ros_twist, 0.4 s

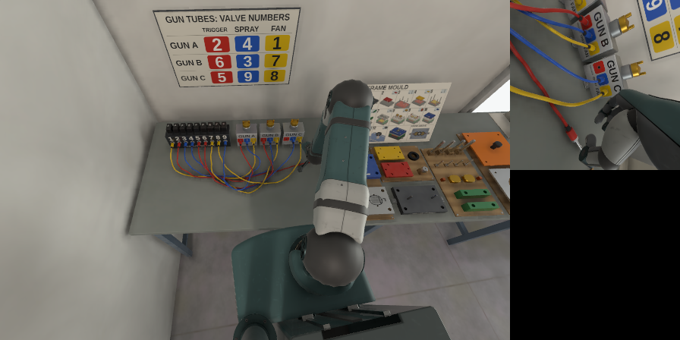R 567 -220 52, 5 -43 -90, 99 13 -1, 13, tips 17 27 107, 17 66 108, 6 43 74. Base. Head -10 59. Camera 7 160 948, 51 -9 -86, -17 -98 0

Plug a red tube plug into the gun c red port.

twist: {linear: {x: -0.002, y: -0.002, z: -0.014}, angular: {x: 0.02, y: 0.00, z: -0.02}}
gripper: {position: 0.013}
thumb: {thumb_x: 0.000, thumb_y: 0.000, thumb_z: 0.000}
index: {index_x: 0.000, index_y: 0.000, index_z: 0.000}
middle: {middle_x: 0.000, middle_y: 0.000, middle_z: 0.000}
cmd_vel: {linear: {x: 0.000, y: 0.000}, angular: {z: 0.000}}
head: {pan: 0.00, tilt: 0.00}
